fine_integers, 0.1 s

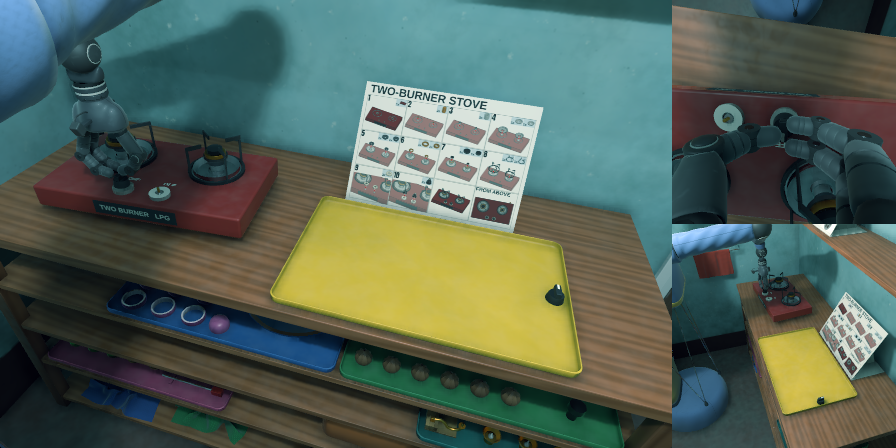R 680 161 120, 0 -5 -100, -14 99 -5, 4, tips 0 -15 159, 15 12 160, -15 12 160. Base. Camera 13 -562 677, 75 24 -61, 33 -94 5
68044,16072,11956,2151,-31282,759,448,0,-1474,15918,1517,1225,16008,-1517,1224,16016,0,0,0

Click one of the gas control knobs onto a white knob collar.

68055,16025,11448,2143,-31282,741,0,0,-467,15215,1517,525,15623,-1517,522,15628,3,-5,-3
